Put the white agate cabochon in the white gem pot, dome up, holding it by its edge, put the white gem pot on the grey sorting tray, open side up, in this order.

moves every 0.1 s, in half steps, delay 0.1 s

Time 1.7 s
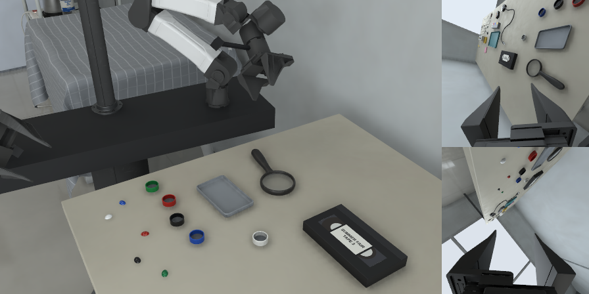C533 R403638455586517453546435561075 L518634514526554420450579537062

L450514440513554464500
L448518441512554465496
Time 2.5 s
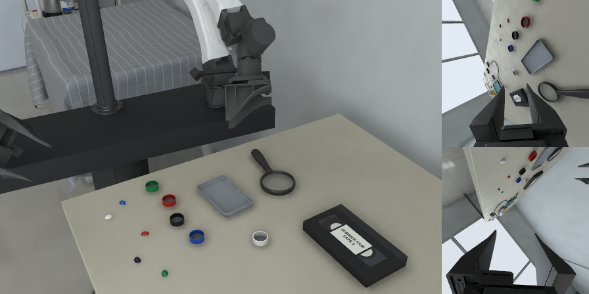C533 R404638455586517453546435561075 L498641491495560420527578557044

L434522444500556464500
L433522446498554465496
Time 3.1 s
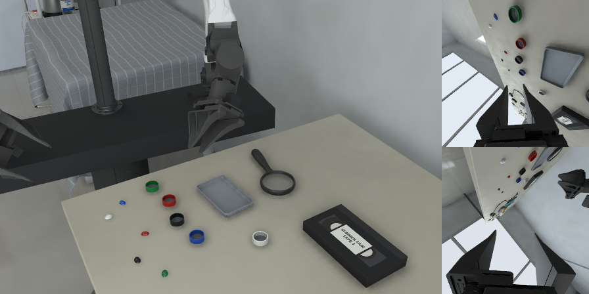C533 R404638455586517453546435561075 L478648476474564427576559525030

L421522459488556468500
L419524464488554468500
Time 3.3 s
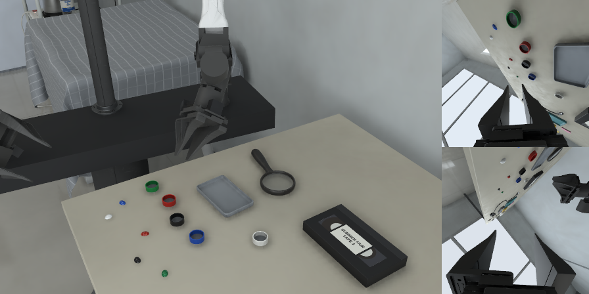C533 R404638455586517453546435561075 L470650471468565431586551508026

L419524469487554469500
L417524468485554470500
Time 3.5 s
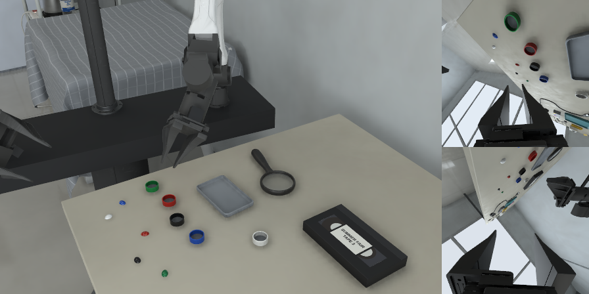C533 R404638455586517453546435561075 L463652468462566434590541490026

L417524472483554471500
L412524477481554471500
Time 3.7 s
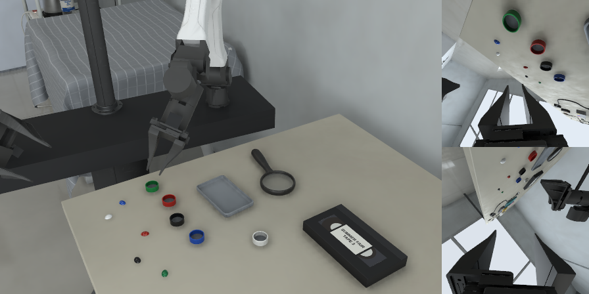C533 R404638455586517453546435561075 L455654465457566438590531471026

L413522483482554473500
L414522489481552476500
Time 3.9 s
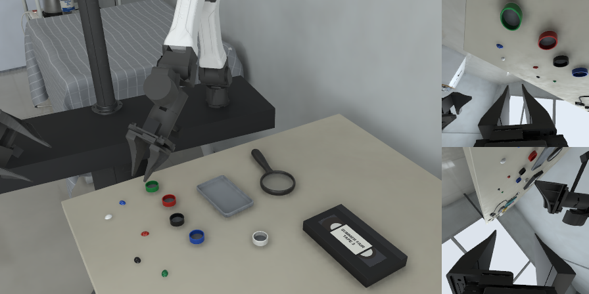C533 R404638455586517453546435561075 L446656463453567442586520453026

L425520493483546479500
L439518499485538483500
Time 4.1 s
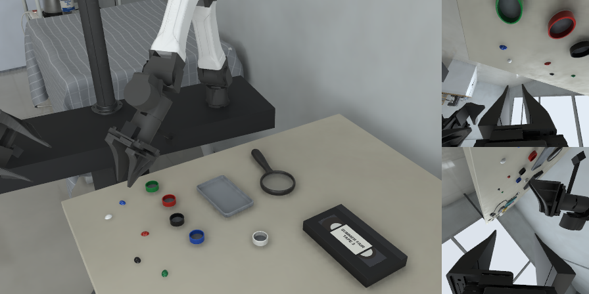C533 R404638455586517453546435561075 L438658462448567447578510438026

L455512500489528487500
L471508501494518492500
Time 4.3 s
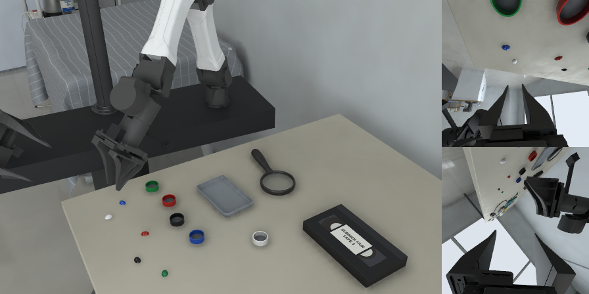C533 R404638455586517453546435561075 L433660462446568450570503429026

L482504500
L491502500497504499500
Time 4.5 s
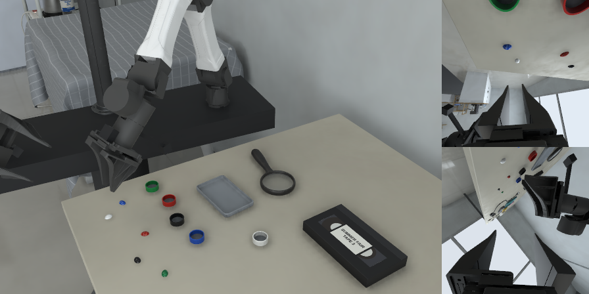C533 R404638455586517453546435561075 L431660462445568451567500425026

hold
hold
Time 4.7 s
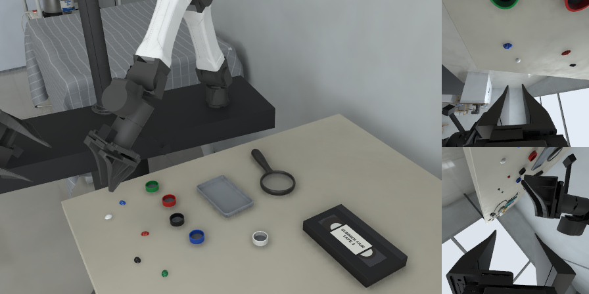C533 R404638455586517453546435561075 L430660462445567451566500425026

hold
L496508497499502498500
L495514494497504499500
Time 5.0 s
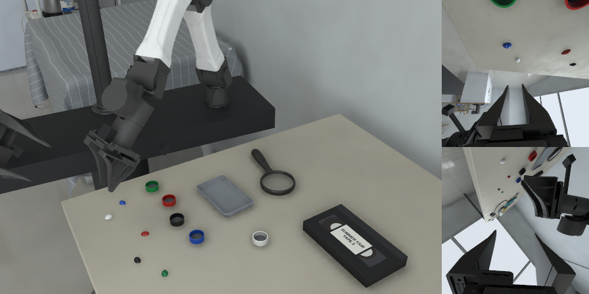C533 R404638455586517453546435561075 L430660462445567451566499425026

L490528489495508498500
L487538487493512495500
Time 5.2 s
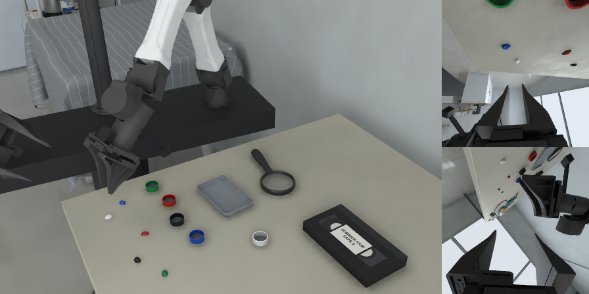C533 R404638455586517453546435561075 L430662461444567451565498424026

L490552489493512495500
L495556494496510496500
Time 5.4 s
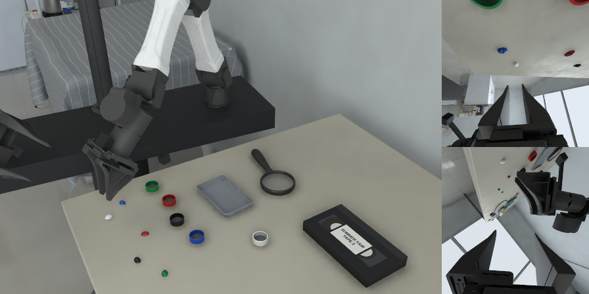C533 R404638455586517453546435561075 L429666459444567451562495422026

L496550496498506496500
L495542498499504498500
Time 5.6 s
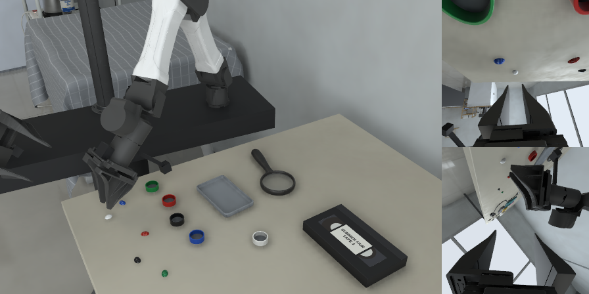C533 R403638455586517453546435561075 L428671459443567452560493420026

L497530499
L498522501
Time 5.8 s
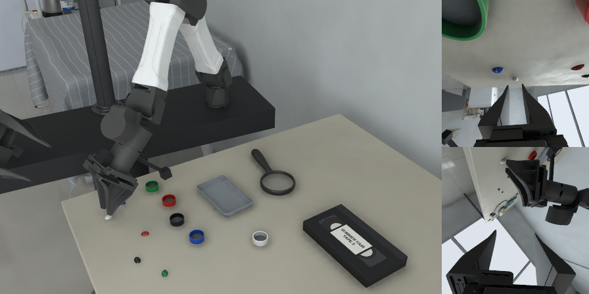C533 R404638455586517453546435561075 L428674458443567452559493420026

R500500500
hold
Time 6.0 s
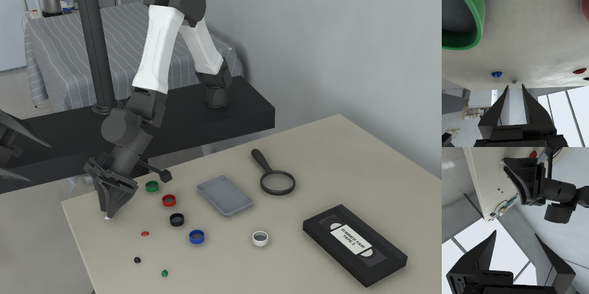C533 R404638455586517453546435561075 L428676458443567452559492420026

hold
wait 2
L504510503499502498495
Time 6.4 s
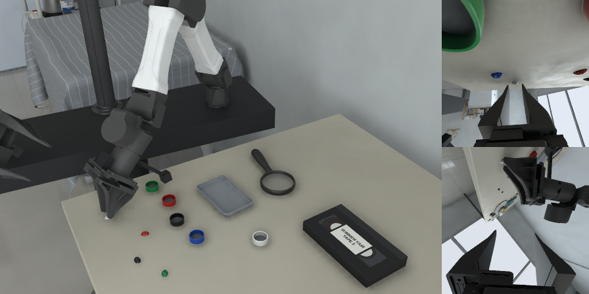C533 R404638455586517453546435561075 L428676458443567452559492420026

L506514504501500497491
L503516505502500499500
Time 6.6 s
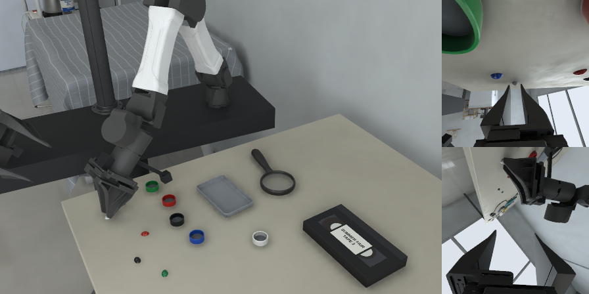C533 R404638455586517453546435561075 L428676458443567452559492420017

L502514504500500500494
hold
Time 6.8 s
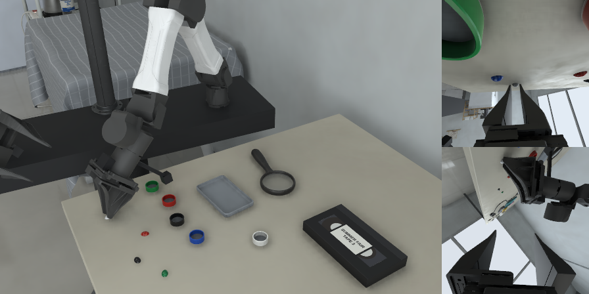C533 R404638455586517453546435561075 L428677458443567452559492420012

L504514504
L504514504504500498500
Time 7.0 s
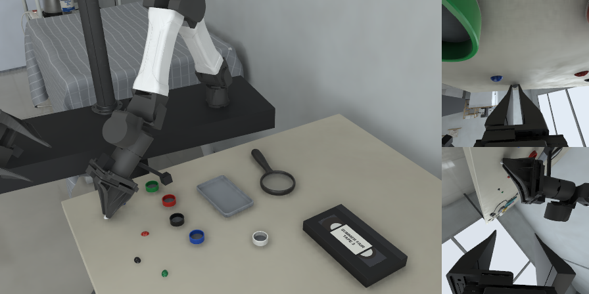C533 R404638455586517453546435561075 L428677458443566451559492420012

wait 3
L504500503502500499500
L504484498500498500500
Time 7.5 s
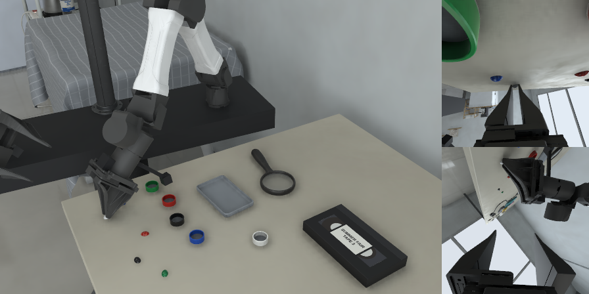C533 R404638455586517453546435561075 L428677458443566451559492420012

L509458496499496498500
L521436489499492498500
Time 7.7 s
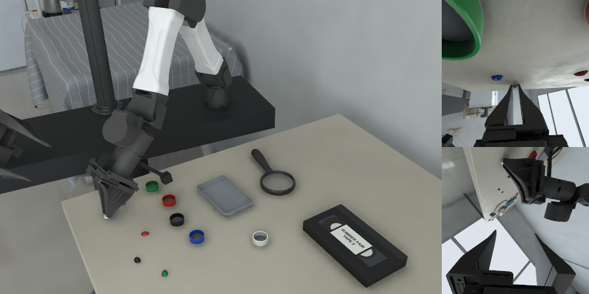C533 R404638455586517453546435561075 L429676458443566451559492420012

L551432481498490501500
L580448476496490502500
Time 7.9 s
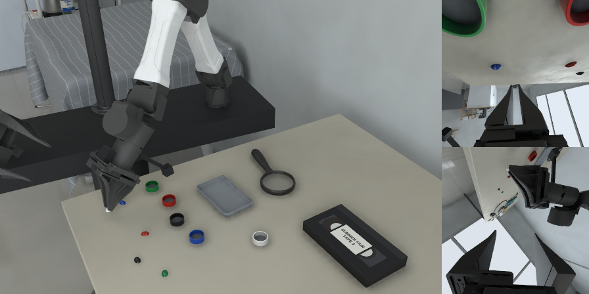C533 R404638455586517453546435561075 L431670457445567450561492421012

L602472471498490501500
L607492473500490500500
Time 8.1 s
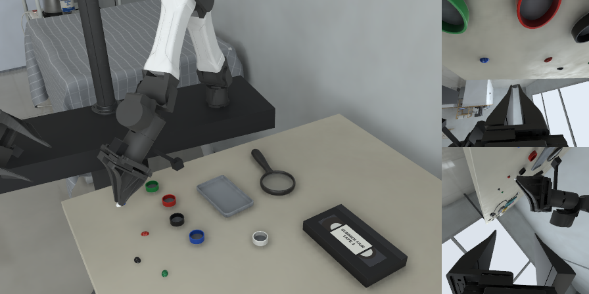C533 R404638455586517453546435561075 L440665454446566447564491424012

L610504474500490500500
L610508474500490500500
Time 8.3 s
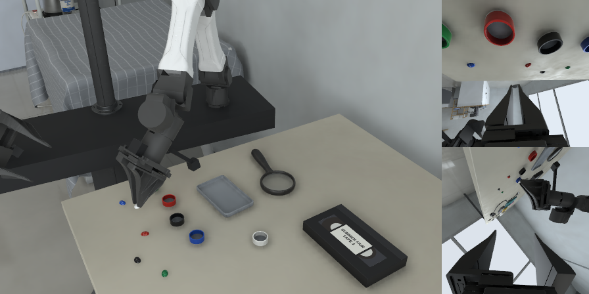C533 R404638455586517453546435561075 L451665452448566445567491426012

L612504473500490500500
L613504470500490500500
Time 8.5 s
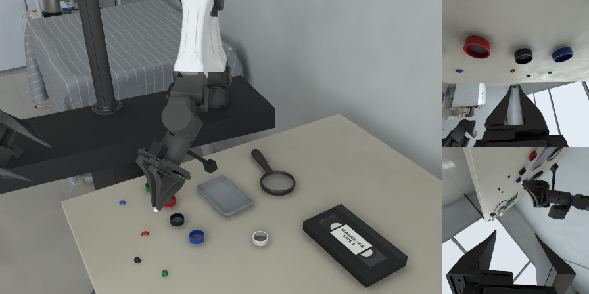C533 R404638455586517453546435561075 L462665449450565443570491429012

L614502469500490500500
L613504470500490500500
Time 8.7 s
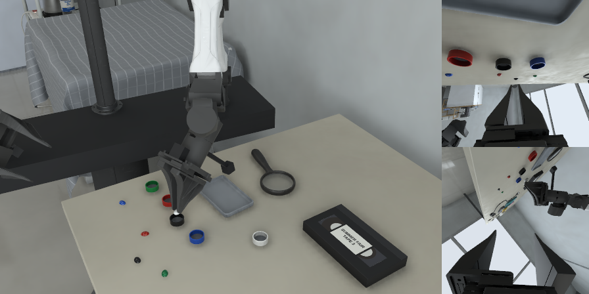C533 R404638455586517453546435561075 L473665446452565441572490431012

L612502473502490499500
L612500473500490500500
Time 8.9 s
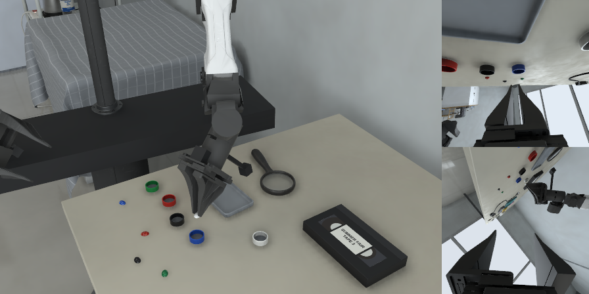C533 R404638455586517453546435561075 L484666443455565439574490434012

L609498472500490500500
L606502471500488500500
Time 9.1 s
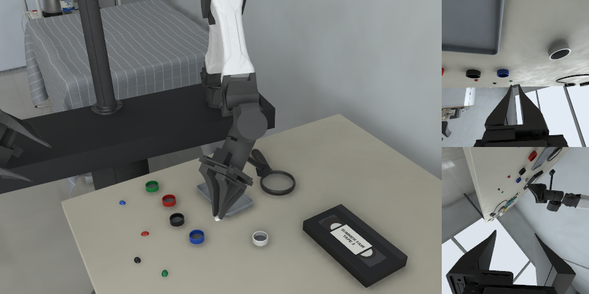C533 R404638455586517453546435561075 L495665440457565437577490437012

L594508473500490500500
L578516481500492500500
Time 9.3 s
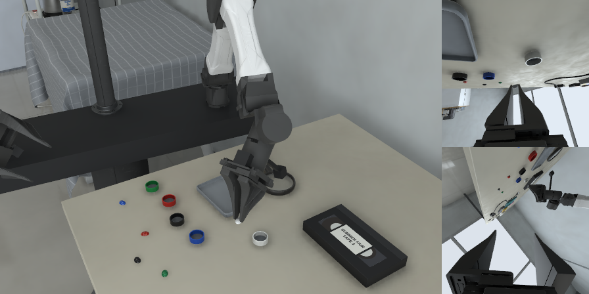C533 R404638455586517453546435561075 L505665437460565436579489440012

L549524491
L524526499501496502500
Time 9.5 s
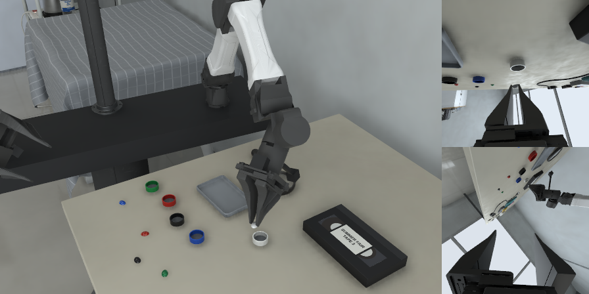C533 R404638455586517453546435561075 L512667436461565435580489442012

L510520502
L502512499
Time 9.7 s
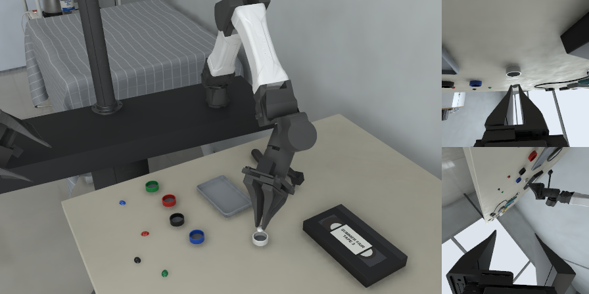C533 R404638455586517453546435561075 L514669436462565434581490443012

hold
hold
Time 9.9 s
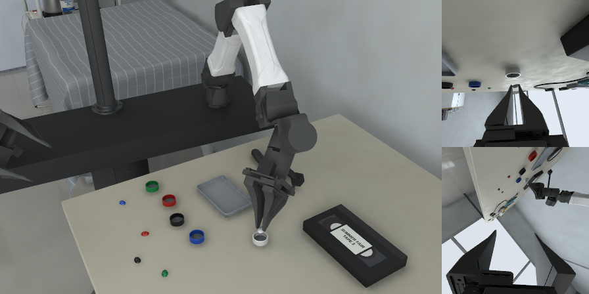C533 R404638455586517453546435561075 L514669436462565434581489443012

hold
L497510499
L497516499
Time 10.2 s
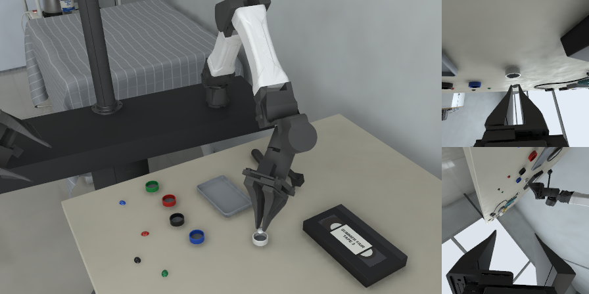C533 R404638455586517453546435561075 L514670435462565434581489443012

L496524502504500503500
L496530504504500504500
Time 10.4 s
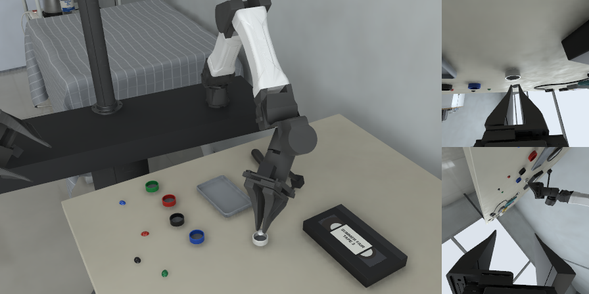C533 R404638455586517453546435561075 L513671435462565434581490443012

L496528504
L494522501
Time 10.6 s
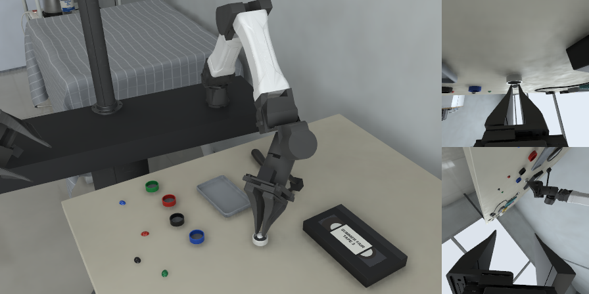C533 R404638455586517453546435561075 L513674436461566435581492443012

L498514501
L496510502
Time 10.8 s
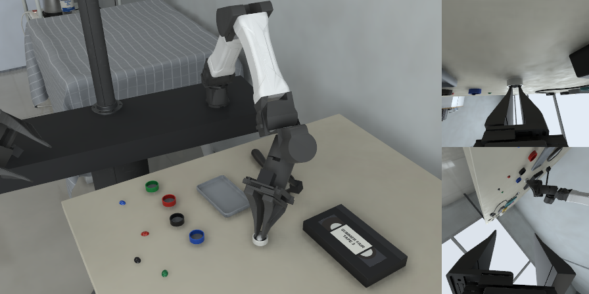C533 R404638455586517453546435561075 L513675436461565435581492443012

L497508504
hold
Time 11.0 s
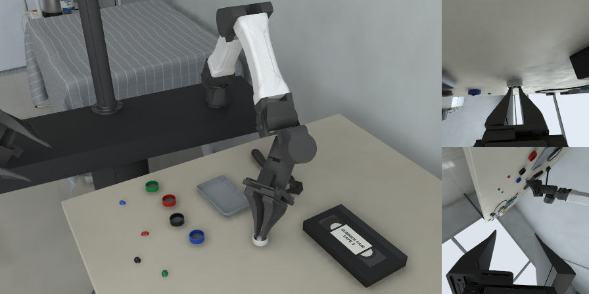C533 R404638455586517453546435561075 L513675436461565435581491443012

hold
L496506502501500502503
hold
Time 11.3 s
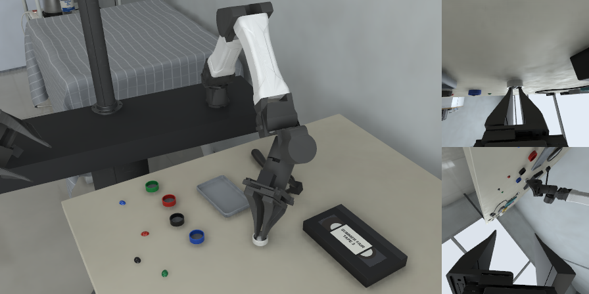C533 R404638455586517453546435561075 L513676436461565435581491443012

hold
L496496500
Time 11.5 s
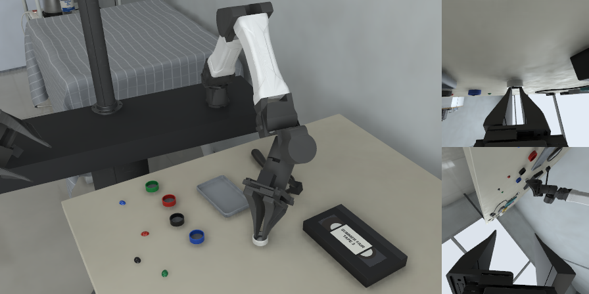C533 R404638455586517453546435561075 L513676436461565435582492443015

L496484500498502501500
L497478499
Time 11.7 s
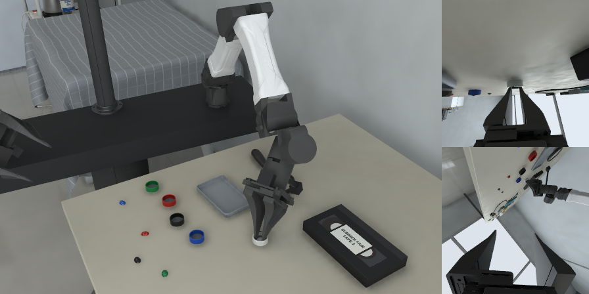C533 R404638455586517453546435561075 L513675436461565435582492443015

L496474497
L498476496
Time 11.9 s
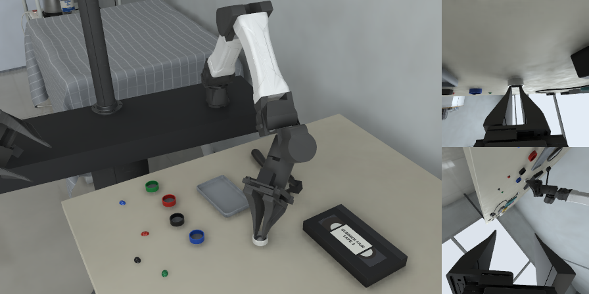C533 R404638455586517453546435561075 L513674436461565435581492442015

L496478496
hold
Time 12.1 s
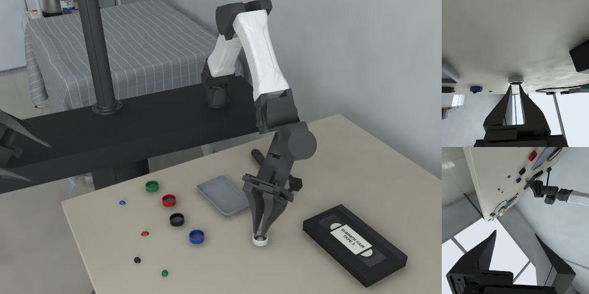C533 R404638455586517453546435561075 L512673436461565435581492442015

hold
L498490496
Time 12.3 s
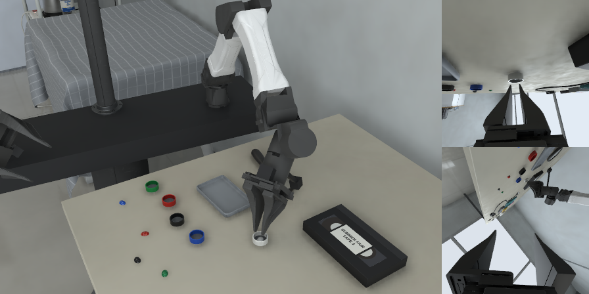C533 R404638455586517453546435561075 L513672436461565435581492442015

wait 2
L498490496497500499528
L498490496
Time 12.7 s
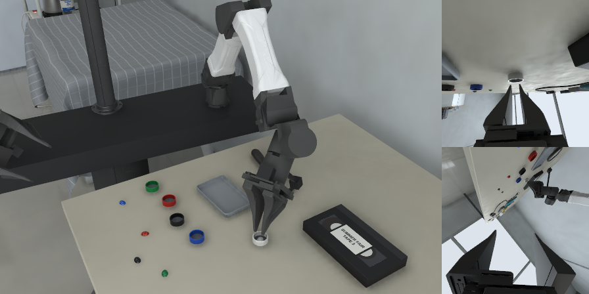C533 R404638455586517453546435561075 L513672436461565435581492442015

hold
L499494498500500500500
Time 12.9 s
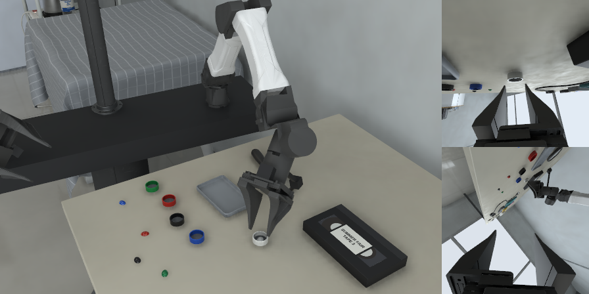C533 R404638455586517453546435561075 L513671436461565435581491443043

L500502500
L504512503
L501522502502502499500
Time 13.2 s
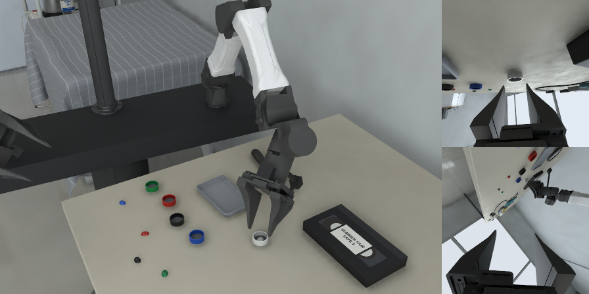C533 R404638455586517453546435561075 L513672436461565435582491443043

L501530502502502499500
L501528502
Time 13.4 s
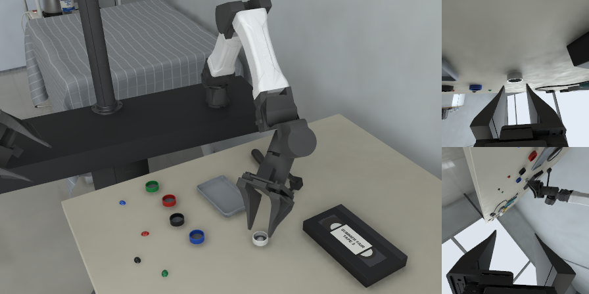C533 R404638455586517453546435561075 L513673436461565435581491443043

L499518503
hold
